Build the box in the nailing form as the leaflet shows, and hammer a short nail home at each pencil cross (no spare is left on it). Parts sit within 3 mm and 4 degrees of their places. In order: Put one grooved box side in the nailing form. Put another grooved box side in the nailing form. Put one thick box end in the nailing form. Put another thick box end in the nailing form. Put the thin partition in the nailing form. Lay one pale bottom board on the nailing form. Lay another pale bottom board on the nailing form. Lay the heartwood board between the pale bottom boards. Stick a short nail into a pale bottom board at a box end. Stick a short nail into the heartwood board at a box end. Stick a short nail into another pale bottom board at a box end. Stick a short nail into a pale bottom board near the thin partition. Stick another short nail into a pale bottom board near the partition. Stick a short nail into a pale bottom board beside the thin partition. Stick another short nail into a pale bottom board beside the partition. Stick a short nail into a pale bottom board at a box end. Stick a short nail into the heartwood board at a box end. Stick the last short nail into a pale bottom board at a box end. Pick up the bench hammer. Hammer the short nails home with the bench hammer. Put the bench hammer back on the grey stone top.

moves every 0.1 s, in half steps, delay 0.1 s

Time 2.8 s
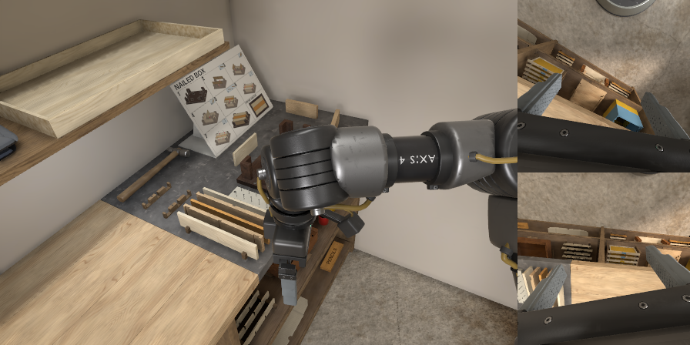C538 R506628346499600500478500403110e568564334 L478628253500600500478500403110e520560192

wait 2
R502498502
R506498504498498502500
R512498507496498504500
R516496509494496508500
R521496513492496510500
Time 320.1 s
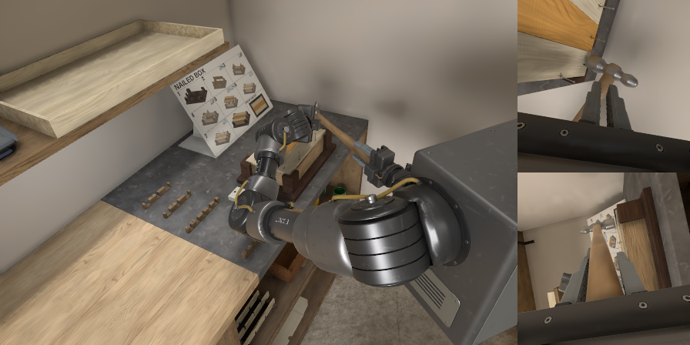C538 R562663482451496587498600504033e654684421 L532655513531544584515410541010e487648400

R519340475537502520500
R496516502492500496500
R477698529445498470500e507508482
R487656523459500478500e511508487
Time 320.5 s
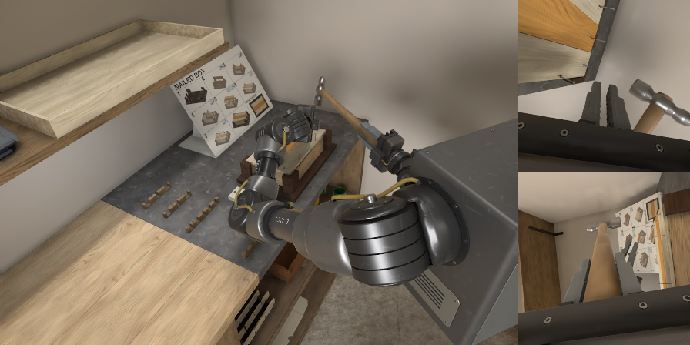C538 R563652480452489587494599510032e652683423 L532655512531544584515410541010e487648400

R508460496512502507500e502498506
R521350477535500516500e491492516
R519340475537500518500e487488523
R498518502492500496500e498500500
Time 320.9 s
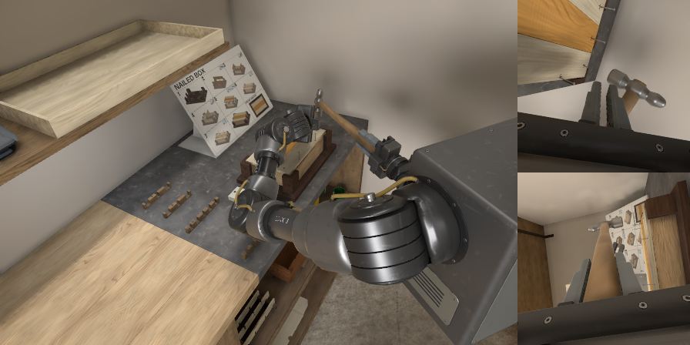C538 R564648480452482586492598516032e654684422 L532656513531544584515410542010e487648400

R477698529445500470500e505508482
R485658525457500478500e509508482
R508466496510500508500e502498504
R521352475535500516500e491492516
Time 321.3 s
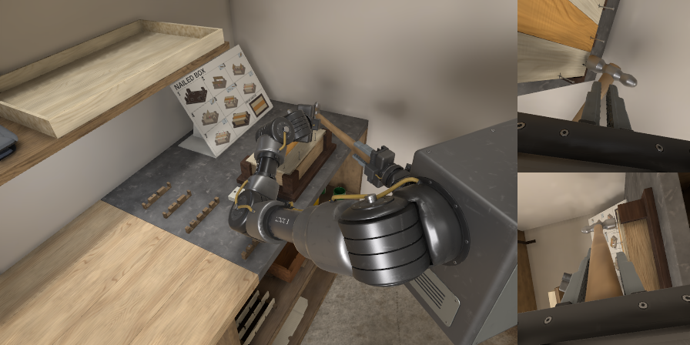C538 R562663482451495587497600504033e654684421 L532655513531544584515410541010e487648400

R519340475537502518500e487490523
R496518504492500496500e498498500
R477696531445500472500e507508482
R487658525459500478500e511510483
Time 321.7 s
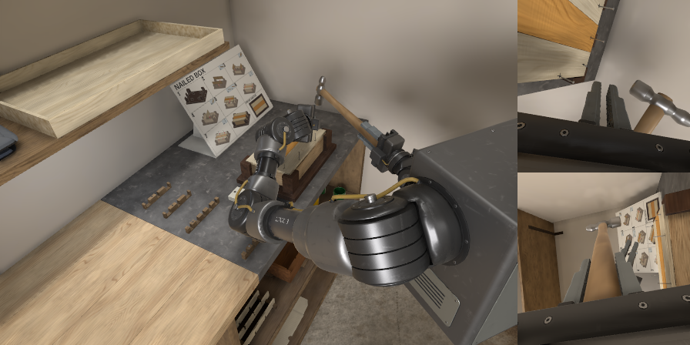C538 R563652480452488587494599511032e653683424 L532655512531544584515410541010e487648400

R508468496510500506500e502500502
R521350475537500518500e495492516
R519340475539500520500e487488521
R496518502494500496500e498498500
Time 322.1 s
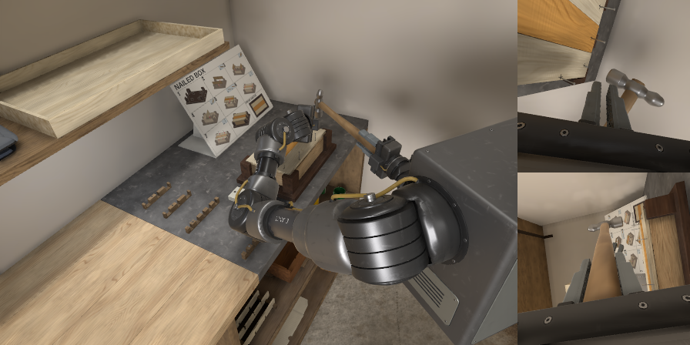C538 R564648480452482586492598516032e654684423 L532655513531544584515410542010e487648400

R477700529445500470500e507510482
R487656523457500478500e507508484
R508468498512502507500e502498504
R521350473535500516500e493492516
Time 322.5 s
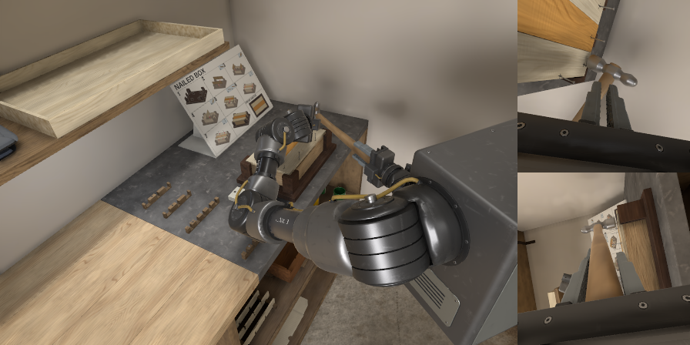C538 R562664482452495587498600504033e654684422 L532655513531544584515410541010e487648400

R523314471545500524500e485486527
R517366475535500518500
R507440488
R502490498
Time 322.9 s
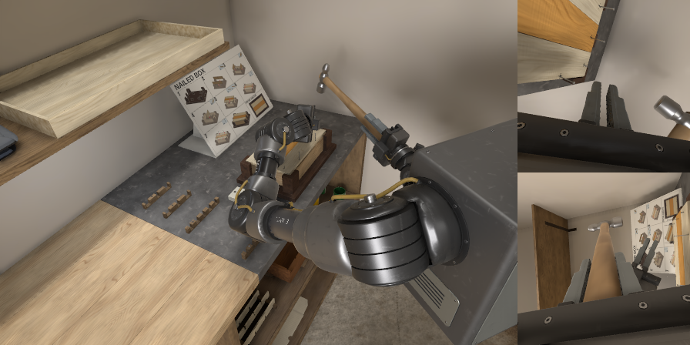C538 R566637478454471584487596526032e653682426 L532655513531544584515410541010e487648400

R500496500506500504500
hold
hold
hold
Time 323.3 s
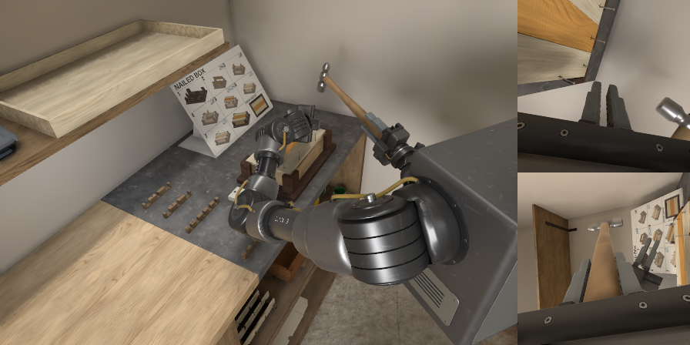C538 R566637478454471584487596525032e652682425 L532655513531544584515410541010e487648400

R498496498504500502500
R492520500496500498500
R477646519459498480500e507512478
R469754533430500465500e513514471
R487662521459502478500
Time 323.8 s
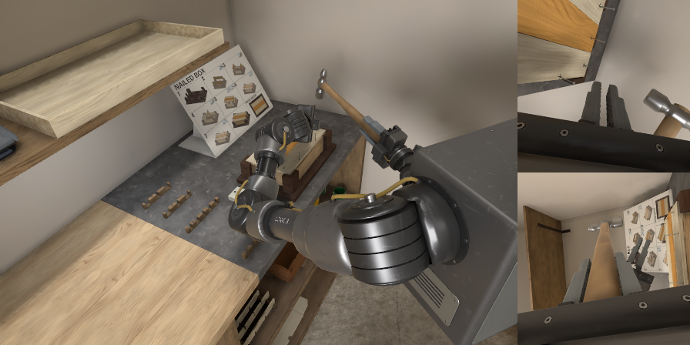C538 R565640478453476585489597521032e652683424 L532655513531544584515410541010e487648400

R506464494514504507500
R517348477535502516500e481494515
R513340475537502518500e475490519
R494512500492502496500e490500498
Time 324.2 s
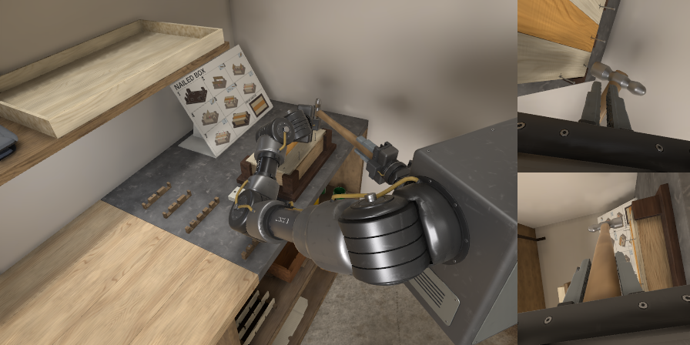C538 R563654480453488587494599511032e652684422 L532656513531544584515410542010e487648400

R479696525443500472500e503510478
R489658521457500478500e509510482
R510460498512500507500e502498506
R519346477535500516500e491490518
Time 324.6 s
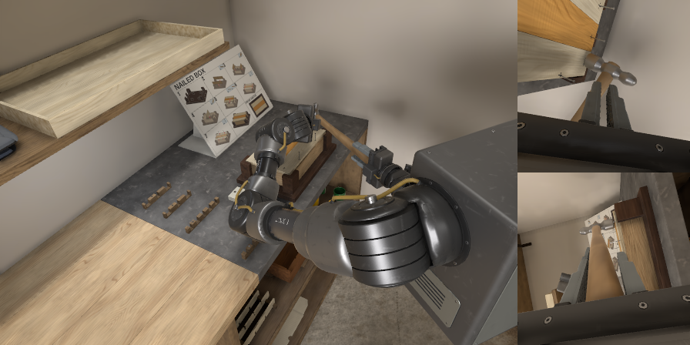C538 R561666481453499588499600501037e652685421 L532655512531544584515410541010e487648400

R519340477537502518500e485488523
R496518502492500496500e496500498
R479698527445500472500e509510480
R487658523457500478500e511510481
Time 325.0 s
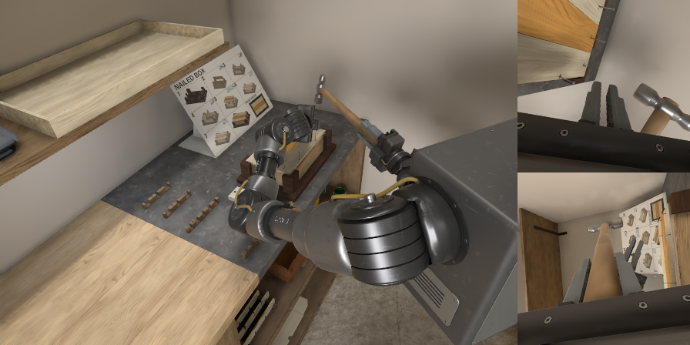C538 R563646479454482587491598516032e650683423 L532655513531544584515410541010e487648400

R508462496512500507500e502498504
R519348477535500516500e491492518
R519340477537502518500e485488523
R498514502492500496500e496498500
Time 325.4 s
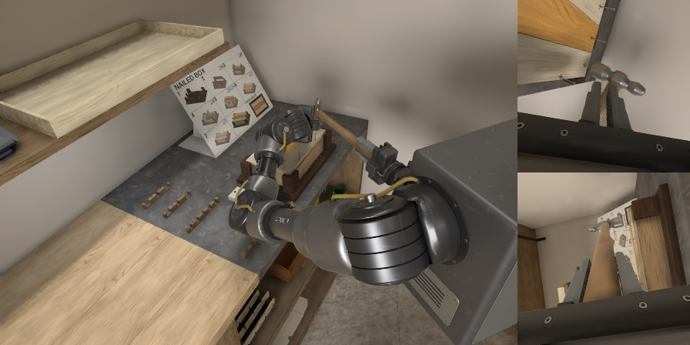C538 R563654480453488588494599511032e652684422 L532656513531544584515410542010e487648400

R479698527445500470500e509510482
R487658521457500478500e511510481
R508462498512500507500e502498504
R519348479535500516500e493490518
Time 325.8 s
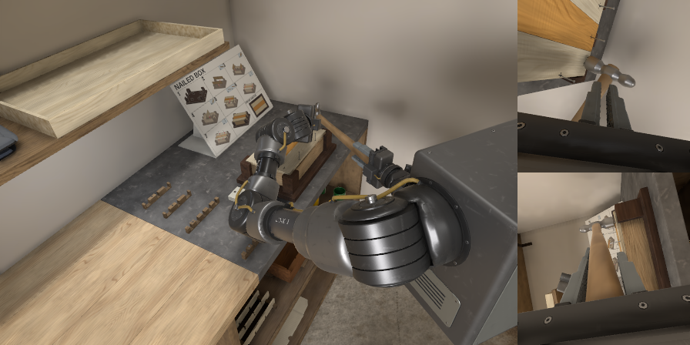C538 R561666481453498588499600501037e652684421 L532655513531544584515410541010e487648400

R519340477537500518500e485488523
R496516502492500496500e496500500
R479700527445500472500e507510482
R487656523459500478500
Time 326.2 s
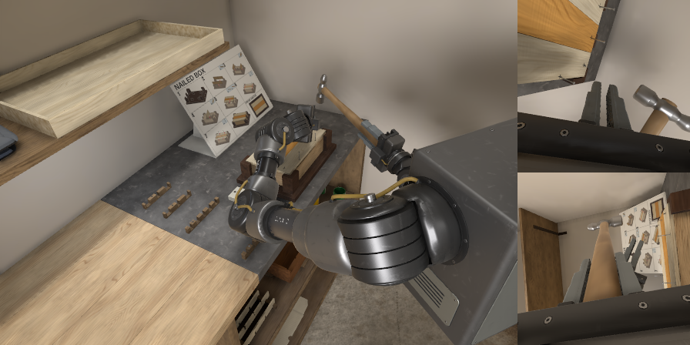C538 R563646479454482587491598516032e651683424 L532655513531544584515410541010e487648400

R508468498512500505500
R521350477535500516500
R517342477537502520500e485488523
R496518502492500496500e496498502
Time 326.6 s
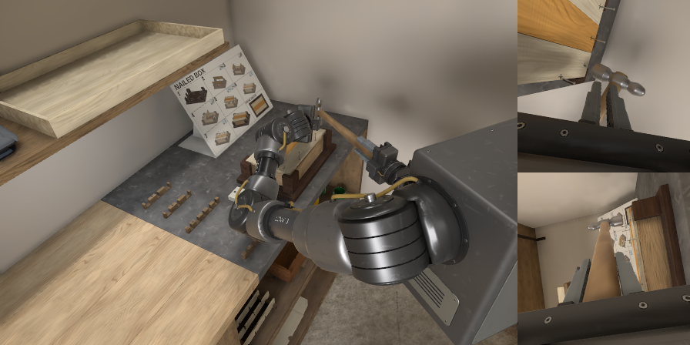C538 R563654480453488587495599511032e652684422 L532656513531544584515410542010e487648400

R479698527445500470500e507508484
R487660523457500478500e511510481
R508466498510500508500e502498504
R521350477533500517500e491492518
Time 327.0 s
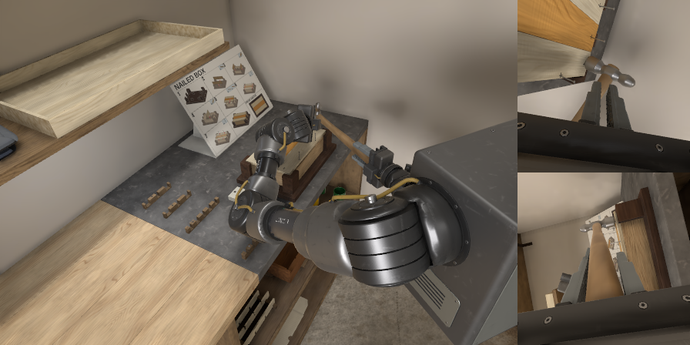C538 R561666481453498588499600502036e652684422 L532655513531544584515410541010e487648400

R521316473543502522500e483486529
R515368477535502518500
R506440490518500509500
hold
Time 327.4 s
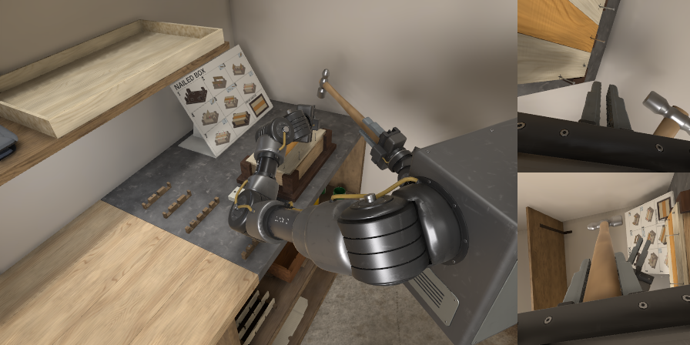C538 R565638477455473585487596524032e650682425 L532655513531544584515410541010e487648400

hold
hold
R498494496
R492518498500498498500
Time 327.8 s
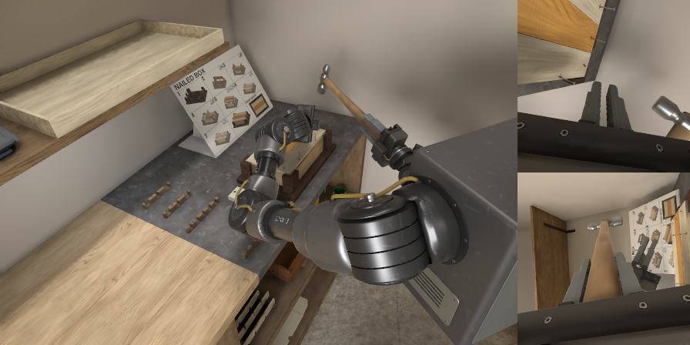C538 R565637477455473585487596524032e650682426 L532655513531544584515410542010e487648400

R479646521463498480500
R474754539432498465500e519516473
R487666525459502478500e509510482
R506462494514504507500e494498502
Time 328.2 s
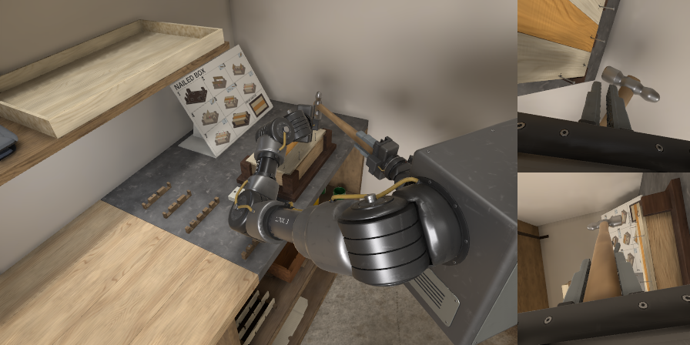C538 R561661481452499588500600501032e652684422 L532655513531544584515410541010e487648400

R513348469537504516500e476500495
R513338471537504518500e471502489
R494514500492502496500e491512472
R481696529443500474500e507514470
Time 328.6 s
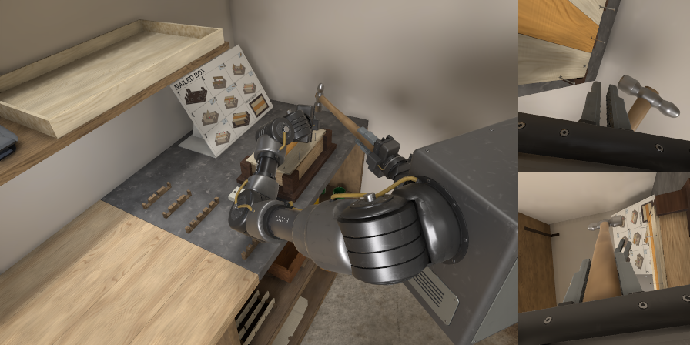C538 R563645478455479587491598519032e649684421 L532655513531544584515410542010e487648400

R489658523457500480500e511510481
R508468498512500505500e504500504
R519350475537500516500e491492516
R517338475537500518500e485490523
